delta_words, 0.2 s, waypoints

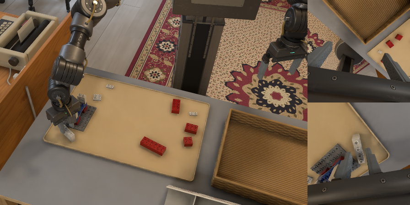R -252 1022 776, 0 100 0, -70 0 -71, 30. L 460 753 833, 0 100 0, -96 0 -28, 110. Camera 1087, 5 74 67, 100 -7 0

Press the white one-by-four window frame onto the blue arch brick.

R down 23 tipaway 0 L right 0
